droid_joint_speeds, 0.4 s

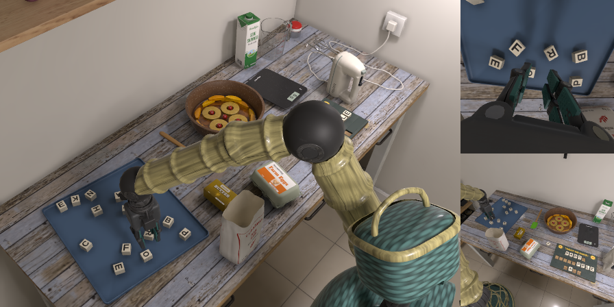R joints 155 -11 16 105 4 -49 44, 680 0 93, -1 -1 -100, -45 -89 1, 33. Torso joints 481. Base. Camera 147 506 1217, 33 -59 -74, -85 -52 4

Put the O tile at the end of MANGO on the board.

[-0.12, 0.03, 0.09, -0.02, -0.13, 0.09, 0.01, 0.71, -0.001, 0.000, 0.000, 0.000]
